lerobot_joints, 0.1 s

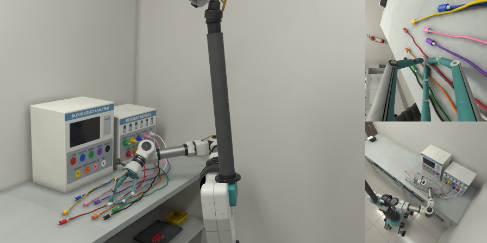R joints 97 90 -96 112 -47 50 -66, 519 -229 915, 30 73 -61, -24 -57 -79, 13, tips 0 -15 200, 10 3 198, -12 6 199. Torso joints 223. Base. Camera -2 1280 1660, 15 -96 -23, -98 -17 6
{"j1.pos": 96.6, "j2.pos": 89.5, "j3.pos": -96.2, "j4.pos": 111.9, "j5.pos": -47.0, "j6.pos": 50.0, "j7.pos": -65.7, "grip.pos": 7, "thumb_x.pos": 0.0, "thumb_y.pos": -14.9, "thumb_z.pos": 199.7, "index_x.pos": 9.6, "index_y.pos": 3.3, "index_z.pos": 198.2, "middle_x.pos": -11.8, "middle_y.pos": 5.7, "middle_z.pos": 199.3, "t1.pos": 222.9, "forward.pos": 0.0, "left.pos": 0.0, "turn_left.pos": 0.0}

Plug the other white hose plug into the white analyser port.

{"j1.pos": 96.5, "j2.pos": 89.5, "j3.pos": -96.4, "j4.pos": 111.8, "j5.pos": -47.0, "j6.pos": 50.0, "j7.pos": -65.9, "grip.pos": 11, "thumb_x.pos": 0.0, "thumb_y.pos": -12.5, "thumb_z.pos": 199.7, "index_x.pos": 12.1, "index_y.pos": 9.3, "index_z.pos": 200.7, "middle_x.pos": -11.7, "middle_y.pos": 7.7, "middle_z.pos": 200.7, "t1.pos": 222.7, "forward.pos": 0.2, "left.pos": -0.1, "turn_left.pos": 0.0}
